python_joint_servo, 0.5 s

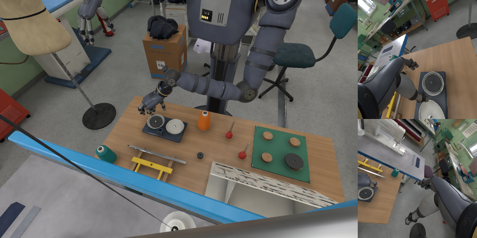R joints 7 121 1 131 92 -49 48, 431 -333 443, 0 0 -100, 100 0 0, 96, tips 15 -12 123, 21 106 124, 4 106 125, -13 107 122, -28 104 102. L joints 30 4 -58 95 19 -70 17, 456 -123 130, 1 -3 -100, -69 72 -3, 87, tips 15 4 124, 24 -98 125, 6 -97 125, -10 -40 66, -21 -39 60. Torso joints 799. Base. Camera 804 303 758, -47 -37 -80, -55 83 -6
right.servo_j([0.126, 2.106, 0.012, 2.278, 1.597, -0.852, 0.846])
right.gripper.move(0.096)
right.move_thumb(0.015, -0.012, 0.123)
right.move_index(0.021, 0.106, 0.124)
right.move_middle(0.004, 0.106, 0.125)
right.move_ring(-0.013, 0.107, 0.122)
right.move_little(-0.028, 0.104, 0.102)
left.servo_j([0.527, 0.073, -1.015, 1.660, 0.323, -1.215, 0.299])
left.gripper.move(0.087)
left.move_thumb(0.015, 0.004, 0.124)
left.move_index(0.024, -0.098, 0.125)
left.move_middle(0.006, -0.097, 0.125)
left.move_ring(-0.010, -0.040, 0.066)
left.move_little(-0.021, -0.039, 0.060)
torso.move(0.799)
base.move(0.000, 0.000, 0.000)

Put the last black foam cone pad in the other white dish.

right.servo_j([0.127, 2.106, 0.011, 2.277, 1.598, -0.852, 0.844])
left.servo_j([0.517, 0.274, -0.813, 1.953, 0.339, -1.453, 0.443])
left.move_index(0.024, -0.097, 0.125)
left.move_middle(0.006, -0.098, 0.125)
left.move_ring(-0.010, -0.040, 0.065)
left.move_little(-0.022, -0.039, 0.060)
